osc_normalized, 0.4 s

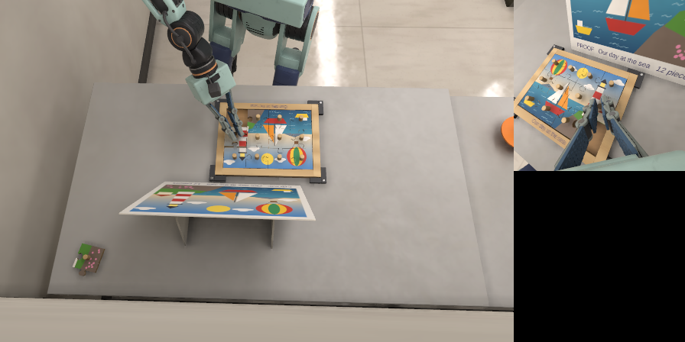R 405 101 49, 28 47 -84, 86 -50 1, 10. Base. Camera 775 331 895, -32 -15 -94, -39 92 -1

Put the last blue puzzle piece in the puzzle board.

[0.001, 0.000, -0.016, 0.000, 0.000, 0.007, 1.00, 0.000, 0.000, 0.000]
